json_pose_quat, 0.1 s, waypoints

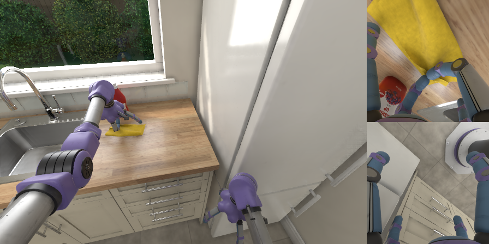R 347 -258 739, 0 0 -100, 0 100 0, 195, tips 0 -110 179, 109 0 179, 0 109 179, -109 0 179. L 845 265 927, 23 2 -97, -97 -9 -23, 0, tips 0 10 163, 125 0 173, 0 -9 162, -124 0 173. Camera 104 -12 1539, 76 -11 -65, -14 -99 0
{"right": {"position": [0.347, -0.258, 0.739], "rotation": [0.000, 0.000, -1.000, 0.000], "gripper": 0.195, "thumb": [0.000, -0.110, 0.179], "index": [0.109, 0.000, 0.179], "middle": [0.000, 0.109, 0.179], "ring": [-0.109, 0.000, 0.179]}, "left": {"position": [0.845, 0.265, 0.927], "rotation": [0.086, -0.733, 0.670, -0.080], "gripper": 0.000, "thumb": [0.000, 0.010, 0.163], "index": [0.125, 0.000, 0.173], "middle": [0.000, -0.009, 0.162], "ring": [-0.124, 0.000, 0.173]}}

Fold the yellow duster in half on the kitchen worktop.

{"right": {"position": [0.347, -0.258, 0.738]}, "left": {"position": [0.846, 0.265, 0.928], "gripper": 0.026, "thumb": [0.000, 0.022, 0.163], "index": [0.146, 0.000, 0.158], "middle": [0.000, -0.022, 0.163], "ring": [-0.146, 0.000, 0.158]}}
